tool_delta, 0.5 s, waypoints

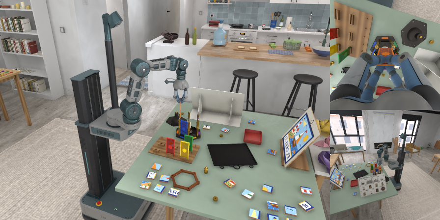R 105 729 1581, 0 100 0, 77 0 63, 5, tips 0 -11 157, 12 0 157, 0 13 157, -13 0 157. Base. Camera 1801, 0 45 89, 100 0 0

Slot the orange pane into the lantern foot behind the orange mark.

R498498576503501501495t500512494i484500490m498483490r518500490 B500500500
